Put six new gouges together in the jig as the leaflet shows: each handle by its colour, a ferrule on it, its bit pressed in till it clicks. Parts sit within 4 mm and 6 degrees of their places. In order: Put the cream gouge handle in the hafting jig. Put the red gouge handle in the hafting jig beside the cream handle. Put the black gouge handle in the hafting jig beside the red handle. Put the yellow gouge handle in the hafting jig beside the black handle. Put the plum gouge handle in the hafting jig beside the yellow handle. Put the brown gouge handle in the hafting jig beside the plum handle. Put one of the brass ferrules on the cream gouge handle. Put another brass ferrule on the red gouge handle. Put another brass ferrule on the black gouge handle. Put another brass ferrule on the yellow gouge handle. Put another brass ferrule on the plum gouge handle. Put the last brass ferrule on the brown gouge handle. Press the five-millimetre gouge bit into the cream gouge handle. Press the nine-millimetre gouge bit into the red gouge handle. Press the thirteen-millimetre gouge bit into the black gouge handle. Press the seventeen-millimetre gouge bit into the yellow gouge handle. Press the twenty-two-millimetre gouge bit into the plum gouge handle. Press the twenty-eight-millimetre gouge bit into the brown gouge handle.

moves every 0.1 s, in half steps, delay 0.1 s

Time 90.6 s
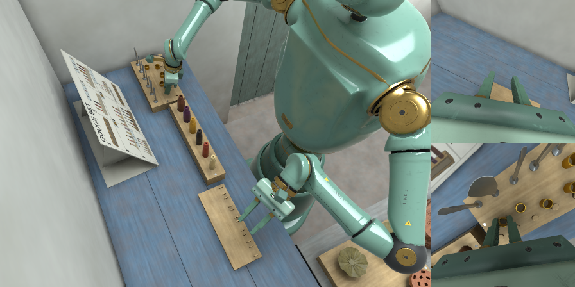C559 R465752466479598498490500600018e516674522 L532715315439560448435500576036e616681292

R517426470
R526420455
R532424443
R539434430
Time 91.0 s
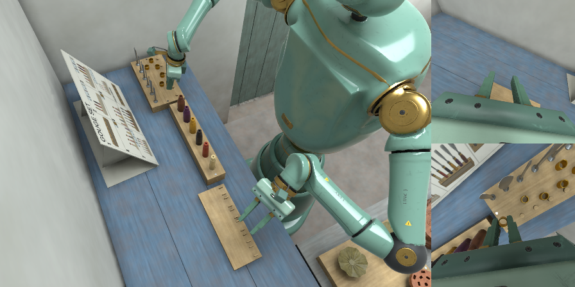C559 R469737459479598498490500600018e515669523 L532715315439560448435500576036e616681292

R543448423
R548464415
R551478409
R551488409
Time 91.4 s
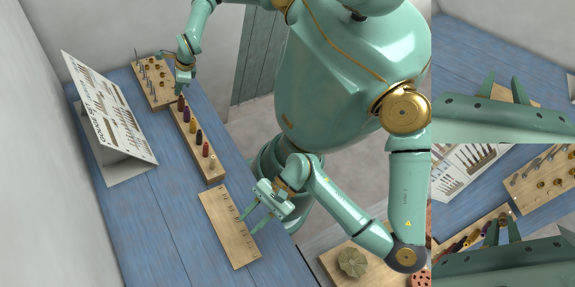C559 R479727442479598498491500600018e509672515 L532715315439560448435500576036e616681292

R552494408
R551496409
R554498409498498499500
R553498410
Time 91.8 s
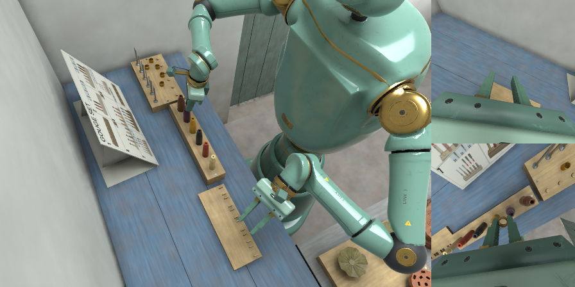C559 R490726423479598498490500600018e502679498 L532715315439560448435500576036e616681292

R551498409
R552498408e487514396
R553498410e494512396
R553498410e499506396
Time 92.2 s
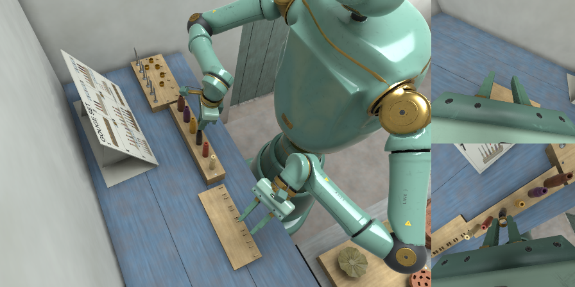C559 R501726404479598498490500599018e498682477 L532715315439560448435500576036e616681292

R550498411e504500399
R546498423e511498412
R539498435e514500427
R528498454e512500450
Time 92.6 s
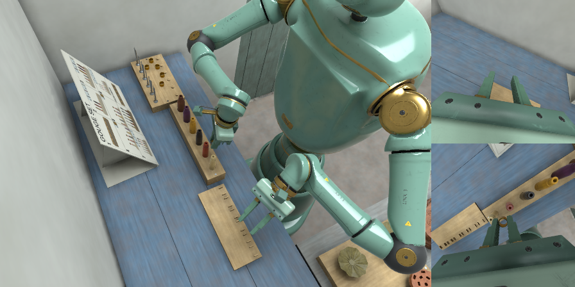C559 R511725386479598498490500599018e498683456 L532715314439560448435500576036e616681292

R516500472e509500468
R507500488e505500487
Re503502495
hold
